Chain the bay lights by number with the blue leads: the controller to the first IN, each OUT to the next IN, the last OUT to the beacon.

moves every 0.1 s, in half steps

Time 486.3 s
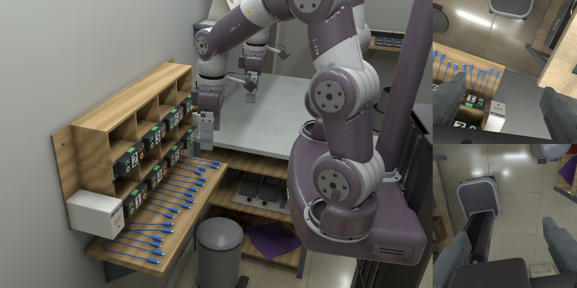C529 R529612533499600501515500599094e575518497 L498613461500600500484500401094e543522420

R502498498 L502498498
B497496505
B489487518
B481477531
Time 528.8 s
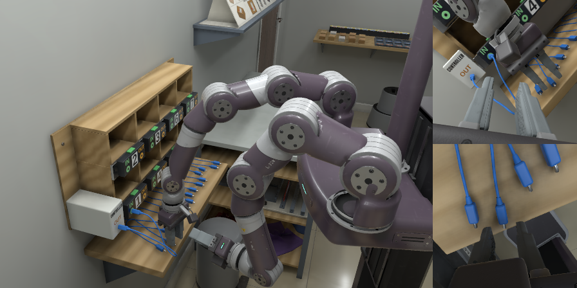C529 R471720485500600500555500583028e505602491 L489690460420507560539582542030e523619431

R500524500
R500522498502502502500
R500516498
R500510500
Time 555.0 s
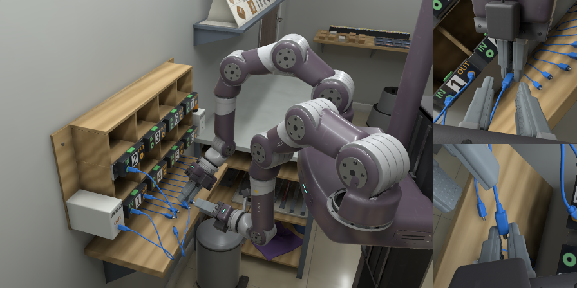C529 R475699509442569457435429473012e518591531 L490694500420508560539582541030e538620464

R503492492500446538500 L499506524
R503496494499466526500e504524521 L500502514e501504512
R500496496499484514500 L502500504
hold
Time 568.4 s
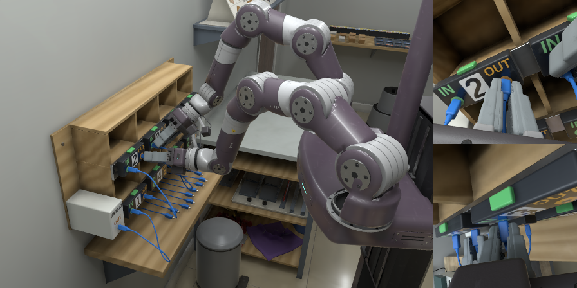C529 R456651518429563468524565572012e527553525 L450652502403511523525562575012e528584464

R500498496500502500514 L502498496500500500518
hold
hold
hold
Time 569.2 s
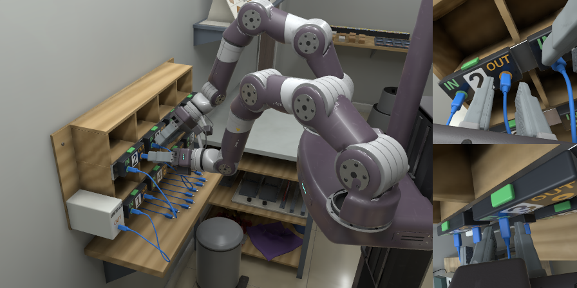C529 R458649519428562469524564573026e530551525 L456651500404511524526562574030e531581465

R553468508 L611484476489518509500
R552474500 L622486473480530514500
R541484494 L622492471476540516500
R525494493 L618496470476544516500
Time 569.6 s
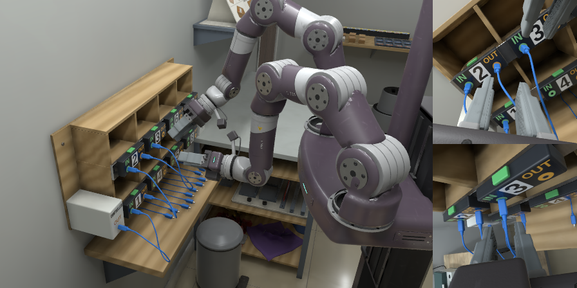C529 R468644520428562470525563573026e537545525 L481649495410508542534573559030e538576465

R513500493500500500500 L597500474480538514500
Re504500500 L568500481485526510500e502506500
R502498498 L541498490491516507500
L519498496
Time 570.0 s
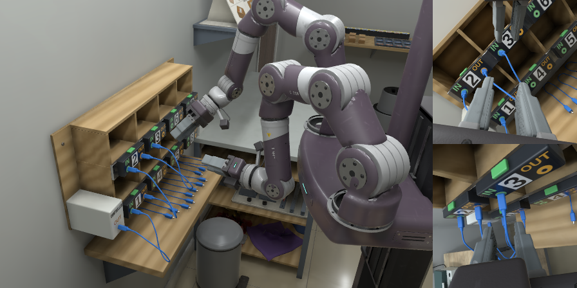C529 R470644520428562470525563573026e537545525 L497649492420508559539582542030e540576464

hold
L502498496
L502498496
hold
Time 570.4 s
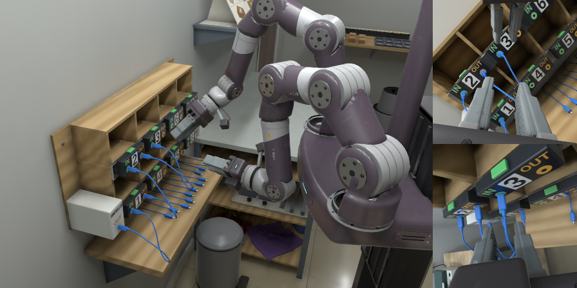C529 R470644520428563470525563573026e537545525 L497649492420508560539582542030e539576464

B500499500
B498493500
B495482500
B492469500
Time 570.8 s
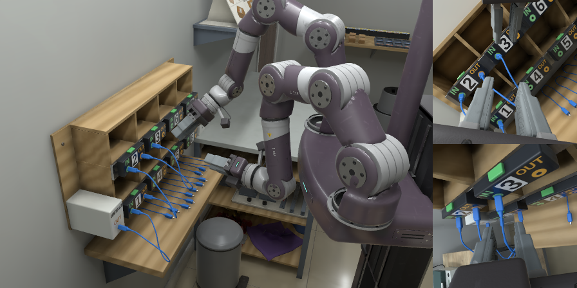C529 R470644522428563471525563574026e539545528 L498649493420508560539582542030e541576467

B490458500
B488450500
B487445499
B486442499
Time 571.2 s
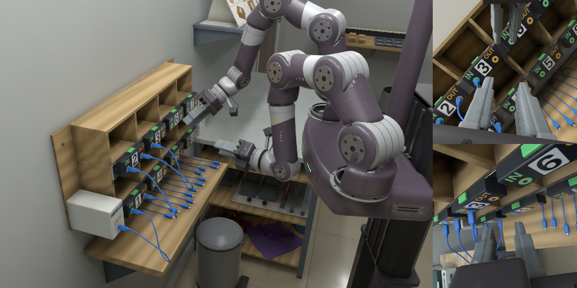C529 R478644547428562470525563573026e545545548 L506649518420508560539582542030e547576487

B486444500
B487449500
B490456500
B492466500
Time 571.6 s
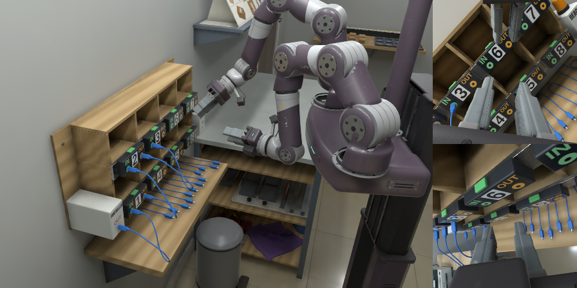C529 R485644568428562470525564573026e552545570 L512649539420508560539582542030e553576509

B495478500
R499498492502500500500
hold
hold
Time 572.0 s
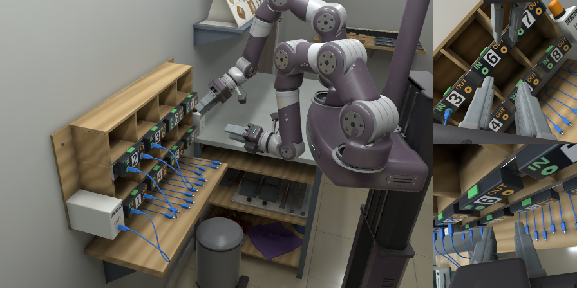C529 R486644570428563471525563574026e553544575 L513649542420508560539582542030e555576514

hold
hold
hold
hold
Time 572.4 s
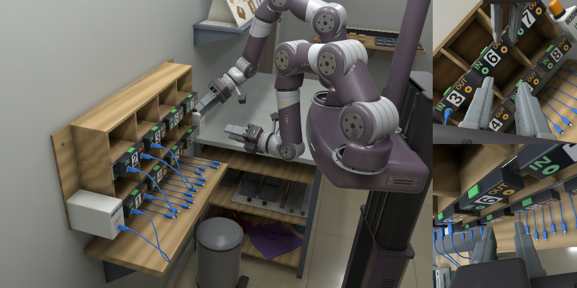C529 R486644571428562471525563574026e553545575 L513649542420508560539582542030e555576514

hold
hold
R498498480500500498508 L498508486
R494502463502500496500 L494520479
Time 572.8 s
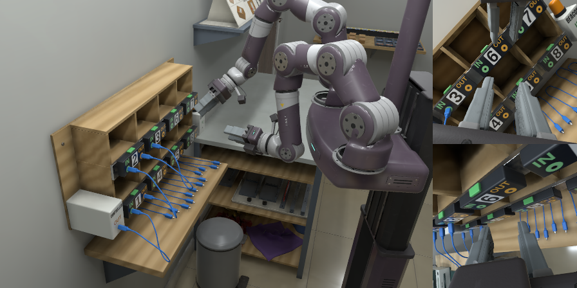C529 R485644568428563471525563574034e553544574 L512650541420508560539582542030e554577514

R487514436503500492500 L488538464
R480534409505500490500 L481554448
R473564393505500490500 L477564437
R474590389507500491500 L475568435
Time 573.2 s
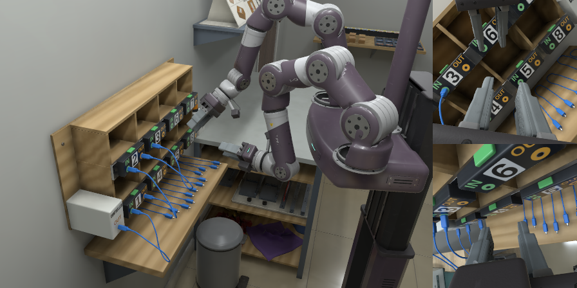C529 R480654549433569473530559575034e547549563 L508662530420507560539582542030e545589508

R475604393509502493500 L475570437
R478610403511502495500 L474568439
R488612428517504492500 L477566437
R497614455522504486500 L479566437
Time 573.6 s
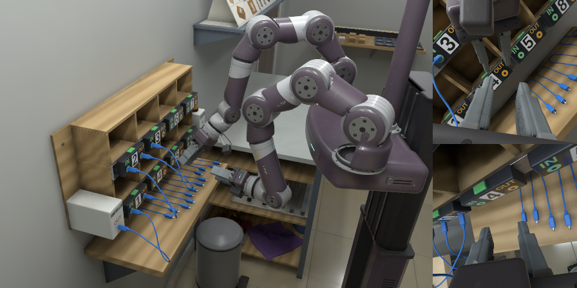C529 R475678531437575482535548580034e536567546 L502677517420507560539582542030e534605493

R506616481523500472500 L478566439
R512616497523496456500 L478560445
R514612500520492448500 L482544458
R511604491514492445500 L491528473
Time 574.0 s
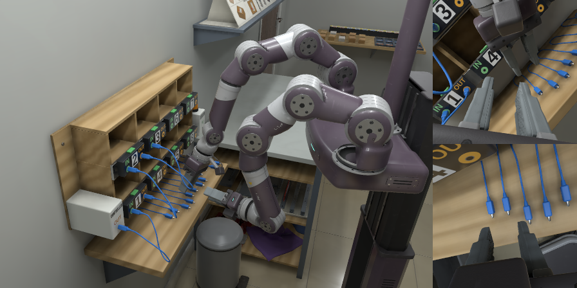C529 R476703529465593493543523587034e528585540 L497689506420507560539582542030e529617477

R510578481512492445500 L497514488
R509546473512492449500
R507518477508494463500
R506504485505496476500
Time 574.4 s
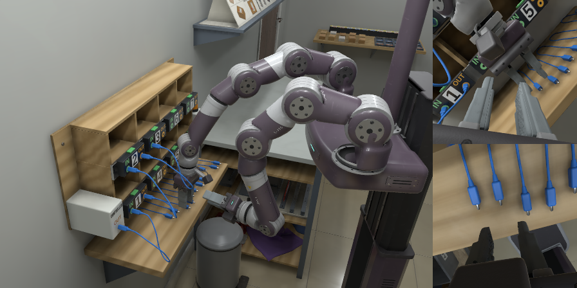C529 R477712524496600499543502590034e524601535 L497690505420508560539582542030e529619474

R505498494503498488500
hold
R502498500
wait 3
R502498502 L500498502
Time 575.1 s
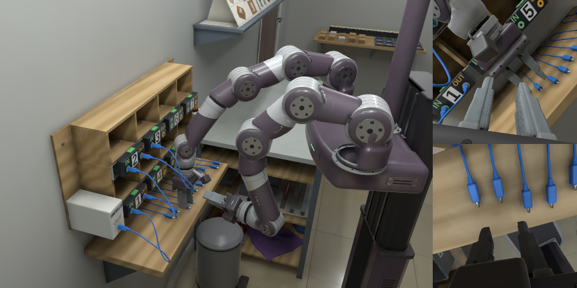C529 R477712523500600500542500591034e524604535 L497690505420508560539582542030e529619475

hold
R500500502
hold
hold
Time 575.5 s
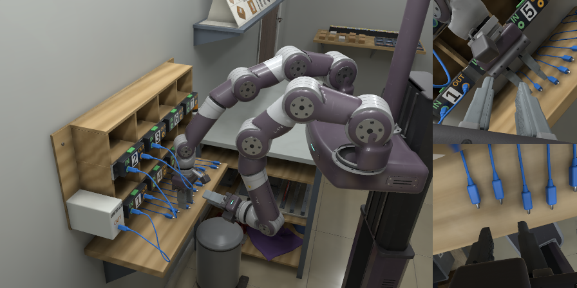C529 R477713524500600500542500591034e523604535 L497690506420508560539582542030e528619475

R504498500
R498510504500500500487
R485532508
R477552512
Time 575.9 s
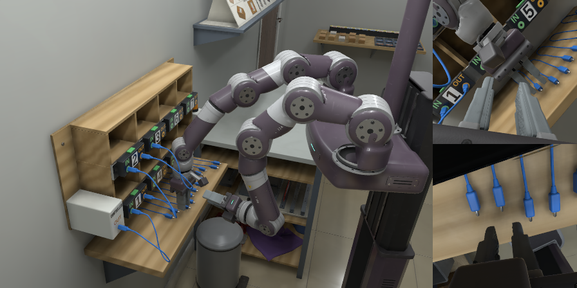C529 R475717525500600500542500591021e523609536 L497690506420508560539582542030e528619475

R472556513498498500500
R477546512
R489526507
R498510502
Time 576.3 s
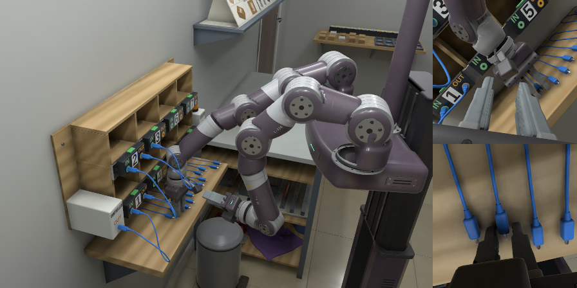C529 R471725527501600499541500591021e526628538 L497690506420508560539582542030e528619475

R500504500502502502480
hold
R502502502500500500500
hold
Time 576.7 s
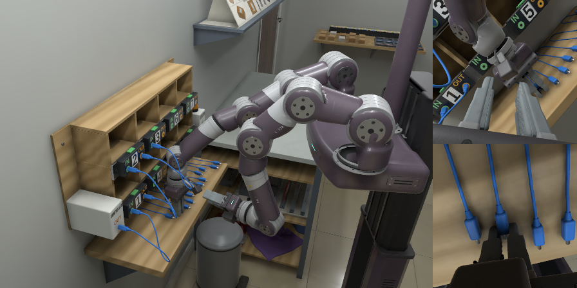C529 R471725526500600500542500591012e527630538 L497690506420507560539582542030e528619475

hold
hold
R506494499
R514480498500498502500
R525456495499486508500
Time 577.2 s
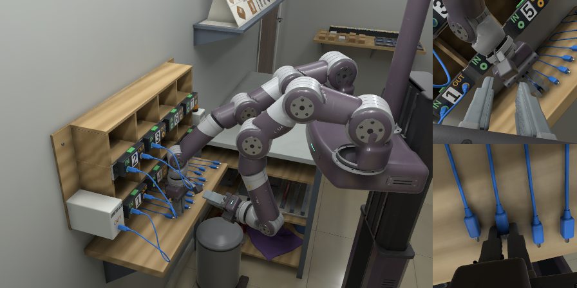C529 R471724526500600500541501591012e525624538 L497690506420508560539582542030e528619475

R535438492498470518500
R533436495501444532500
R524446501503420547500
R514458503510408557500
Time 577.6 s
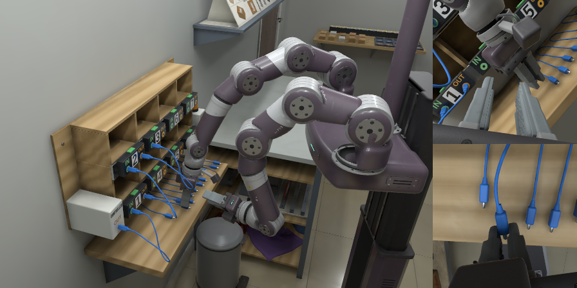C529 R477712525477597495503506600012e526597536 L497690506420507560539582542030e528619475

R503466506515406564500
R500470504517408566500
R502468500519410566500
R508468501524414559500 L501500506
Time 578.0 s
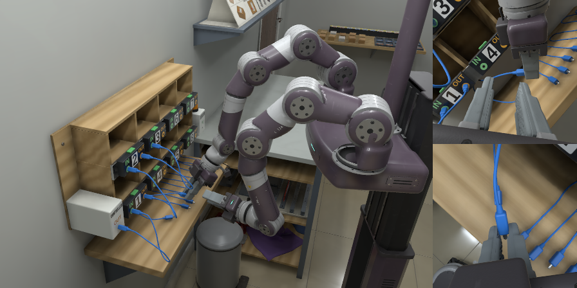C529 R477705526443579479442479578012e532594542 L497690506420508560539582542030e528619475

R510470501531416550500 L501502512
R510474503536420542500 L500506522
R512478503538422538500e469494541 L501508532e502504518
R510482501538422540500 L500510538498500498500
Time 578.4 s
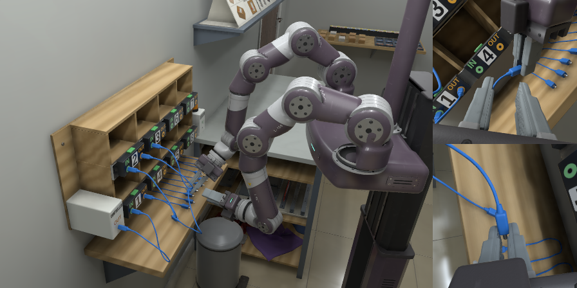C529 R480700527437567460422442525012e530594551 L496691510421507560539582542030e530620480

R508488499536424542500 L498512538
R506492497534428544500 L500512538
R505492494532436544500 L500508534
R505496494522452537500 L501506524
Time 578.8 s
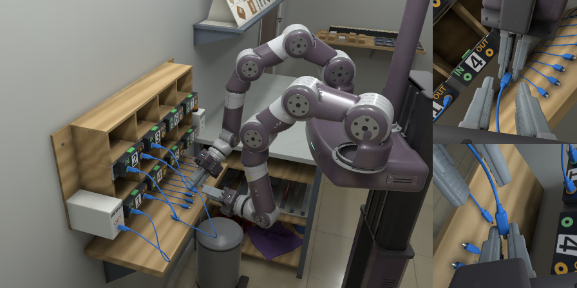C529 R481698526442560445447421470012e530596558 L496694519420509560540582541030e533621488

R502498496514470524500 L500504514
R500498498507486513500 L501502506
hold
L502498498
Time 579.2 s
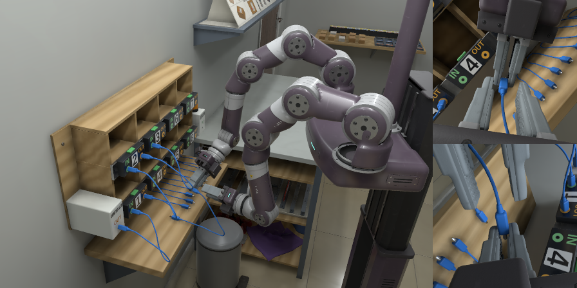C529 R481698526444557440461418458012e530598560 L495695521420509560540582541030e534622490

hold
hold
hold
R502498498
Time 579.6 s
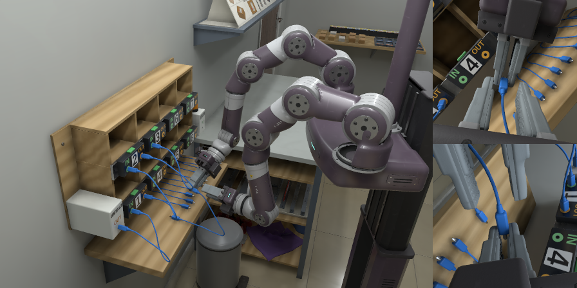C529 R481698526443557440461418458012e530598560 L495695521420509560540582541030e534622490

hold
hold
L485504504
L469510509502500502492
R502498498 L461512510
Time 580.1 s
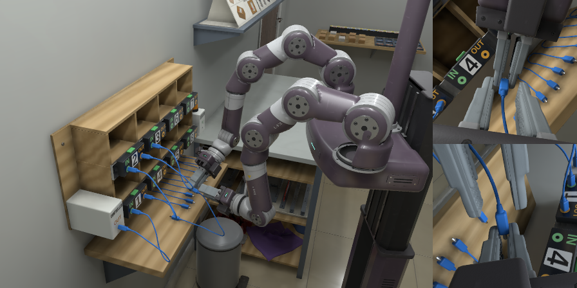C529 R481698526443557440461418458012e530598560 L492696522420508560539582542030e533623490

L463512510
L477506508
L494502503
hold
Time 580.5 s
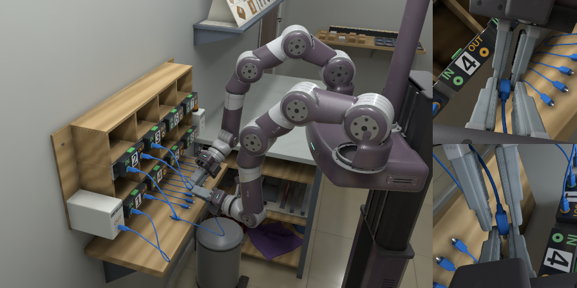C529 R481698526443557440461418458012e530598559 L486698524420507560539582542022e533625489

L502498500
L502498500500500502478
hold
hold
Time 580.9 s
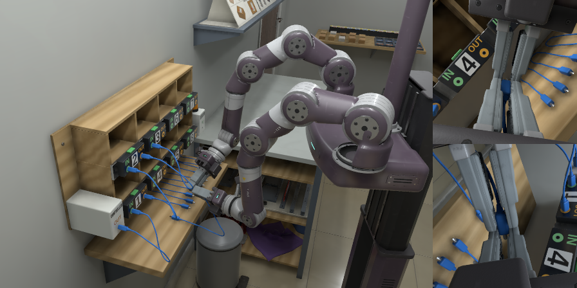C529 R481698526443557441461418458012e530598560 L486698524420507560538582542012e533625489

L502498498
hold
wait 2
R502498498500500500516
hold
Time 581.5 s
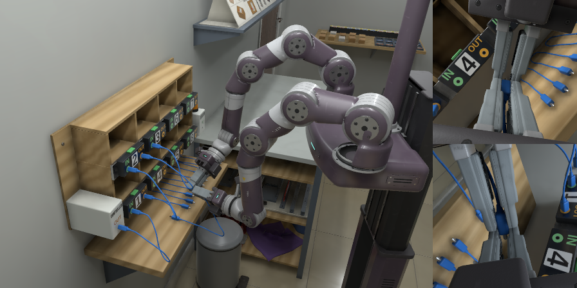C529 R481698526444557440461418458026e530598559 L486698524420507560539582542012e533625489

hold
hold
R502496502
R501492512502502500500
R499486524504504502500 L500498496500500498500
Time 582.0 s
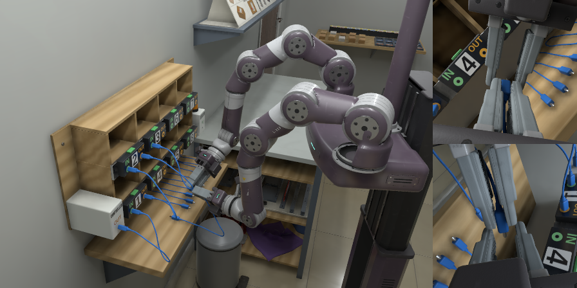C529 R481698527443557441461418458028e530597560 L486698524420507560538582542012e533625489

R502484536502516496500 L496500483505500494500
R503486543499532488500 L488502466511500489500
R503494543493556475500 L475506437520502480500
R506500539486578466500 L461508411529504471500
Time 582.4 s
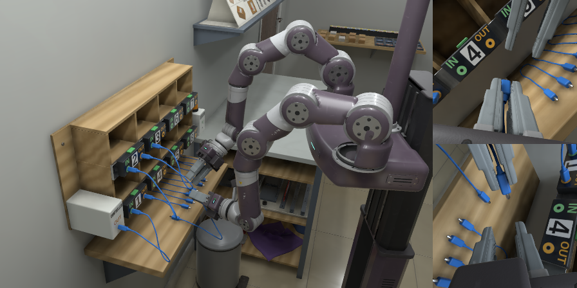C529 R481695536436562454445422470028e531592561 L483699517421509561546575548012e529625481

R506506523478592465500 L455510395534504467500
R501510506471600473500 L456510389534504465500
R498516486466602482500 L457510393532504465500
R495520469461602492500 L458508403530502467500
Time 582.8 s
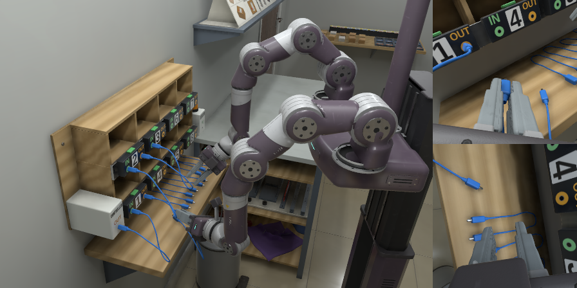C529 R481698538430570487431436533028e532589546 L473701494426512566563547562012e524626456

R494522459455600503500 L469506428523502474500
R493520455454600515500 L483504454514502483500
R493522455456598519500 L492500479507500493500
R495522455454598519514
